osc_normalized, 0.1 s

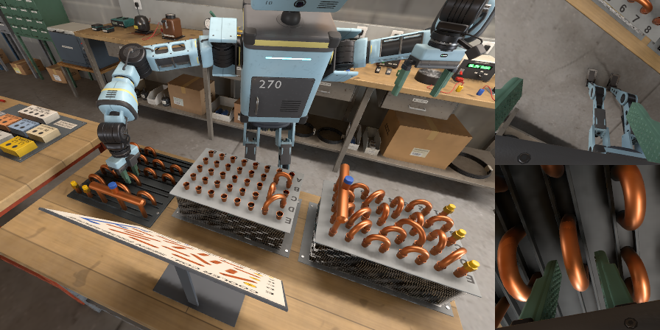R 378 -607 44, 1 1 -100, -93 37 0, 36. L 409 332 440, 0 0 -100, 0 -100 0, 110. Base. Camera 1027 -200 705, -74 6 -67, 4 100 5

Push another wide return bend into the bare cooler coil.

[0.000, 0.000, 0.000, 0.000, 0.000, 0.000, 0.94, 0.000, 0.000, 0.000, 0.000, 0.000, 0.000, -1.00, 0.000, 0.000, 0.000]
